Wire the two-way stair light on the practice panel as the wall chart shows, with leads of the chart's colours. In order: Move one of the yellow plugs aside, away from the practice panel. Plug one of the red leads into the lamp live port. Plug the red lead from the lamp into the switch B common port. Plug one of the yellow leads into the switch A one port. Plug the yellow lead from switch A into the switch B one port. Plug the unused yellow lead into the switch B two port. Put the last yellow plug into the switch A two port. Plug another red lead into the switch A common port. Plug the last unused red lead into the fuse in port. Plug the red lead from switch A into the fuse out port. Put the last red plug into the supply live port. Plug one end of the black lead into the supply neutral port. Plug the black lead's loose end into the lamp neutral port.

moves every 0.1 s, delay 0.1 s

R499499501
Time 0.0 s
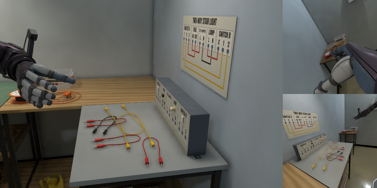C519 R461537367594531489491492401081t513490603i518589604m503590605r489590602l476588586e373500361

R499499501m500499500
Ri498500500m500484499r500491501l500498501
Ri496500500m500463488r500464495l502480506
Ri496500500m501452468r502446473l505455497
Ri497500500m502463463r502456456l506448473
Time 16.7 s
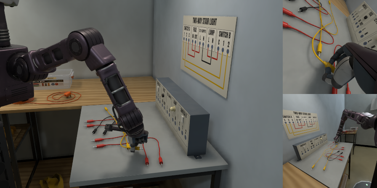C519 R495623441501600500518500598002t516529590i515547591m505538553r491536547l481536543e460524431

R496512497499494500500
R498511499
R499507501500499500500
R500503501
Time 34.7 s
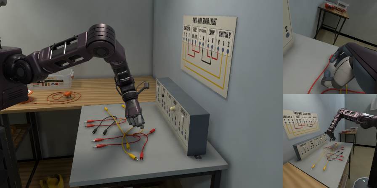C519 R504609464537593499499500400013t514522590i514557591m506537562r492534555l482532550e470523445

B474481567
B477484560
B481487548
B486490536
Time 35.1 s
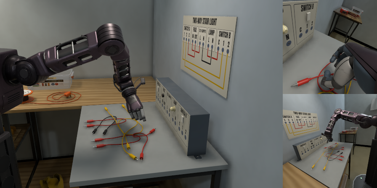C519 R505609480537593507519500402013t514522590i514557591m506537562r492534555l482532550e475523455

B492494521
hold
hold
hold
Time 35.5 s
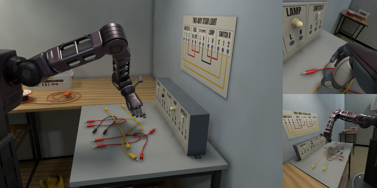C519 R504609487536593509526500404013t514522590i514557591m506537562r492534555l482532550e476523459

hold
hold
R500500499500498500500
R500499498500495500500e496491503
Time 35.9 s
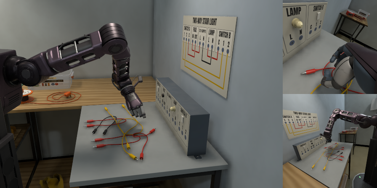C519 R504609487536593509526500403013t514522590i514557591m506537562r492534555l482532550e476523459

R502498495500490500500e493484504
R503498493500485500500e493484497
R505498491500479500500e493484490
R506499488500475500500
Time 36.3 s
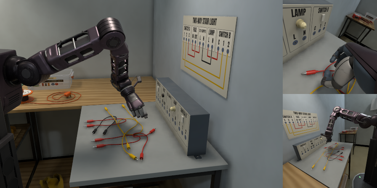C519 R505608485535593514539500408013t514522590i514557591m506537562r492534555l482532550e474518459

R506502487500473500500
R505505489500474500500
R504509491500477500500
R503512494500482500500
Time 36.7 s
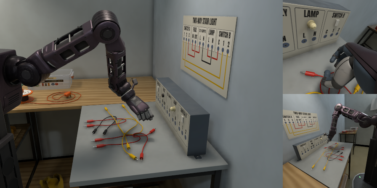C519 R508609481527593526569500428013t514522590i514557591m506537562r492534555l482532550e471512454

R502513496500487500500
R501512499500492500500
R500509500500495500500
R499506500
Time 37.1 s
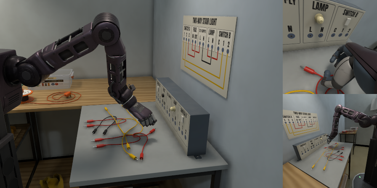C519 R509615479521593531583500444013t514522590i514557591m506537562r492534555l482532550e473515451

hold
hold
R499500501
hold
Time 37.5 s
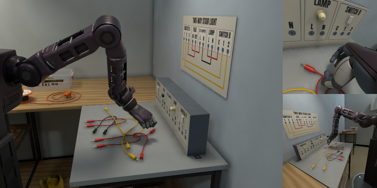C519 R509616479520593531583500445013t514522590i514557591m506537562r492534555l482532550e473516451

hold
R501502502
R502505505
R505511510
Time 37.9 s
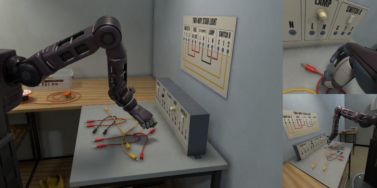C519 R509617479520593531583500445013t514522590i514557591m506537562r492534555l482532550e473516451

R507516514
R508519515500500499500
R507520514
R505517510
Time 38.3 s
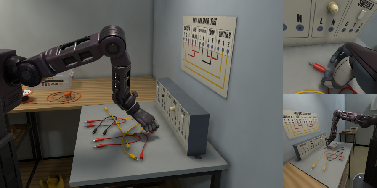C519 R512624485521593531583500445013t514522590i514557591m506537562r492534555l482532550e477524453

R502512506t500505500i500495500
R501508504
R500504502
Ri501495500
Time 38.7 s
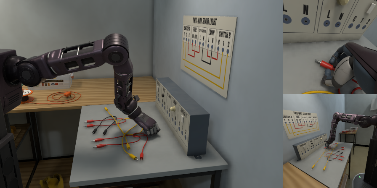C519 R514629487521593531583500445007t514526591i515553591m506537562r492534555l482532550e479531454

R499500500i500495500
Rt500501500
Rt500498500i500499500
Rt501505497i501495497m500500499r500500499
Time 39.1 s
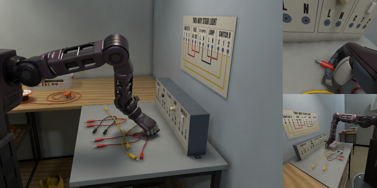C519 R514629487521593531584500445004t514527591i515549592m506537562r492534555l482532550e479532454

Rt502512494i503489493m500500497r500500497l500500498
R499498500t502517491i503485490l501500498
R499495500t502515492m500500497
R499491500t503517491i498486492m500500497r500500498l501501498
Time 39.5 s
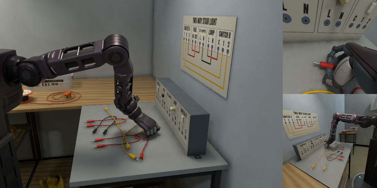C519 R514629487521593531583500445002t513528590i518547590m506537559r492534552l483532548e479531454

R499488500i501485491r500500498
R499485501t504516491m500500497r500500498l500500498
R499483501r500500498l500500498
R499485500
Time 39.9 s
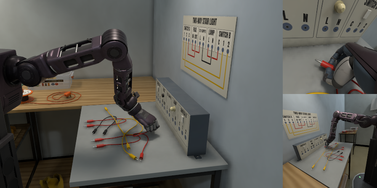C519 R514624487521593531583500445002t514528590i515548591m506537556r492534551l483533546e478527454

R499488500m500500498r500500498l500500498
R499493500
hold
Rm500501498r500501499l500501499
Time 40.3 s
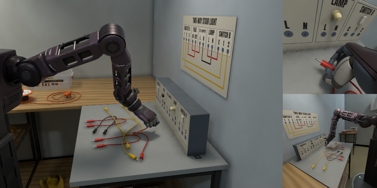C519 R513620487521593531583500445001t515529590i515548591m506537554r492534548l482533544e476523453

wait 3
R499496500r499501499l500501500
R499492500
R499487500501503501500
R498485499501507503500
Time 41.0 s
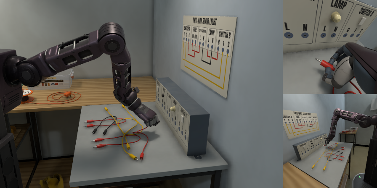C519 R514619487521593531583500445002t515529590i515548591m506538552r491536547l482535543e476521453

R498483498502512505500
R498484497503518507500
R497487496505523509500
R497491496506527510500
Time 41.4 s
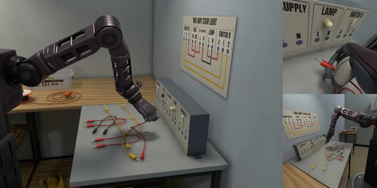C519 R513612486520593530570508429002t515529590i515548591m506538552r491536547l482535543e473514453

R497494496507527510500
R499497496507525509500
R502500497507522506500
R506503499506517505500
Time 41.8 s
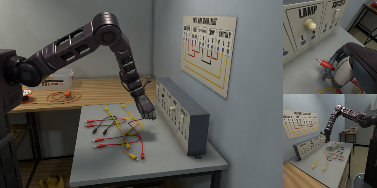C519 R512610484519593532541522412002t515529590i515548591m506538552r491536547l482535543e472514452

R510507501504512503500
R513509502502508502500
R512509502501505501500
R510507502501503500500
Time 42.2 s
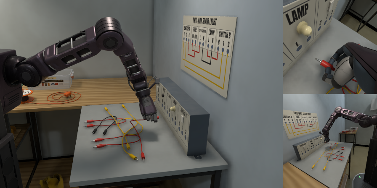C519 R516612484520592534522530407002t515529590i515548591m506538552r491536547l482535543e475519452

R506505501501502500500
R503503501
hold
hold
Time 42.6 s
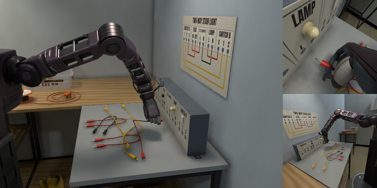C519 R520615485521591535519531407002t515529590i515548591m506538552r491536547l482535543e476522452

hold
R500499500
hold
R500500501
R501500501
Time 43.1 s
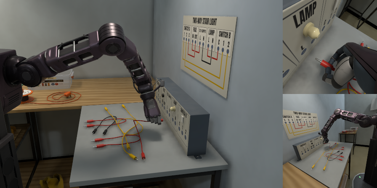C519 R520615485521591535519531407002t515529590i515548591m506538552r491536547l482535543e476523452

R505499501
R508499501500501500500
R511500502
R512500503
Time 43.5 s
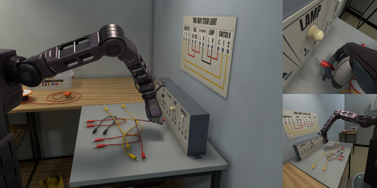C519 R522615485521591535518531407002t515529590i515548591m506538552r491536547l482535543e477524452

R512499503
R510499502
R507500501500500499500
R504500501
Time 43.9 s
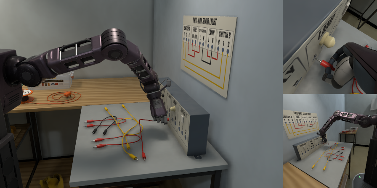C519 R528615486521592535518531407002t515529590i515548591m506538552r491536547l482535543e478527453

hold
hold
R500499500
hold
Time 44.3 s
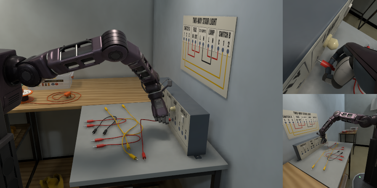C519 R529615486522591535518531407002t515529590i515548591m506538552r491536547l482535543e478528453

hold
hold
Rt501516491i503484489
Rt502519489i504482486
R501500501t503523484i506478481
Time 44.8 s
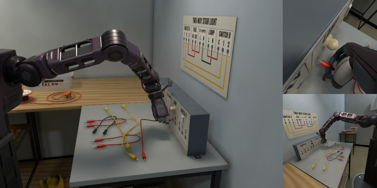C519 R529615486522591535518531407002t515529590i515548591m506538552r491536547l482535543e478528453

R503500502t503524483i505477480
R505499502t504525483i506476480
R507499503i506476479
R507499503
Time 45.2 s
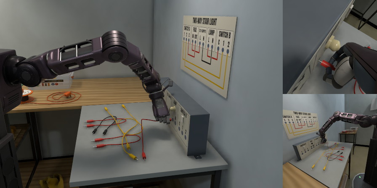C519 R530615487522591535518531407001t514529590i515548591m506538552r491536547l482535543e478529453

R507498504
R508499505
R509499505
hold
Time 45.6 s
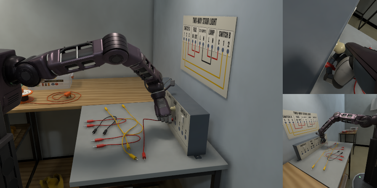C519 R532615487521591534518531407000t513530590i515548592m506538552r491536547l482535543e479531454

hold
hold
R504499502
R501499501
R500499500
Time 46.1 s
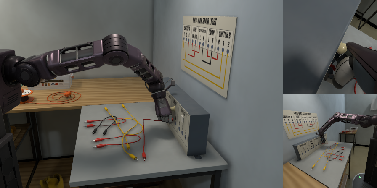C519 R532615488521591534518531407000t512531589i515549592m506538552r491536547l482535543e479532454

R498500499
R497500499
R497500499
hold
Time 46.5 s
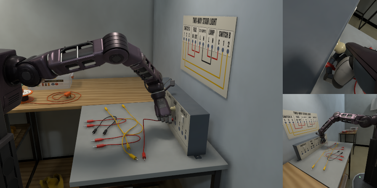C519 R532615487522591535518531407000t514530590i515549592m506538552r491536547l482535543e479530454

Rt504524482i506475480
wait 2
Rt502514492i503485491
Rt501500500i500499500
Rt500498500i500502500
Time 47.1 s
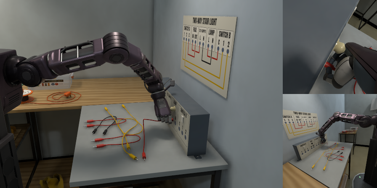C519 R532615487522591535518531407001t514530590i515548592m506538552r491536547l482535543e479530454

Rt500496500i500504500
Rt499495499i499506499m500499502r500500501l500500501
Rt500495500i499506499m500499505r500497503l500499503
Rt500498500i499503500m500500506r500498505
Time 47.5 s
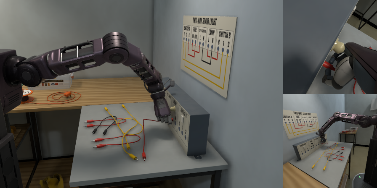C519 R531615487521591535518531407008t514525590i515553592m506537553r491536548l482535543e479530454

R499499500m500500505r500499503l501499504
R498498499m500500505r500500502l500500503
R498496499r500500502
R496493498m500500503
